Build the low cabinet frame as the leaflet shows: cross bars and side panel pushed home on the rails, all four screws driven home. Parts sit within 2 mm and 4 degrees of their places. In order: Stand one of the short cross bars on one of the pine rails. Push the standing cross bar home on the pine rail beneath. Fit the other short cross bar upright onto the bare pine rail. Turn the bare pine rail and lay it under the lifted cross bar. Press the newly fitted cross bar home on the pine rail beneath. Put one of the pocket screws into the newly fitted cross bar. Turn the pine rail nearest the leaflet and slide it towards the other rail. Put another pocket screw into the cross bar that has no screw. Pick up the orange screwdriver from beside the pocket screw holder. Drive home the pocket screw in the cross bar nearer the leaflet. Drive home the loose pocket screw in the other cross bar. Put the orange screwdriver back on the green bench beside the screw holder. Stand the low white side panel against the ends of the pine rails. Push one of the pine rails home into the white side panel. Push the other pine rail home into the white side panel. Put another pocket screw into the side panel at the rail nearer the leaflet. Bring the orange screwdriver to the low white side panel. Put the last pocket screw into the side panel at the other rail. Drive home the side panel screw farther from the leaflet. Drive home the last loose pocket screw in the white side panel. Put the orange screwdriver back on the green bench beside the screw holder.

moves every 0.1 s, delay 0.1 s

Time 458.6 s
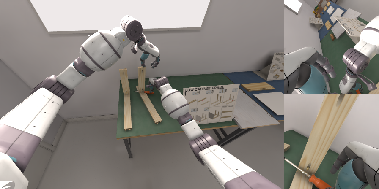C546 R518661427488597519492480598023t521528653i522589655m509554593e576637289 L510586401488595530402494479038t521471653i534413655m509413654e402578330 E502546

hold
hold
R496513503500501498500
R493525506500503496500e494498505
R492531507e500495507
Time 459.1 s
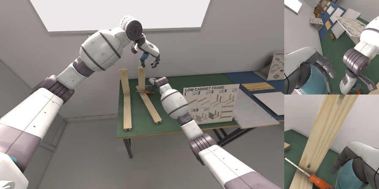C546 R517662427488597520493480598023t521528653i522589655m509554593e575637289 L510586401488595530402494479038t521471653i534413655m509413654e402578330 E502546

R497525507e503495505
R499519504
R499515502
R499508501
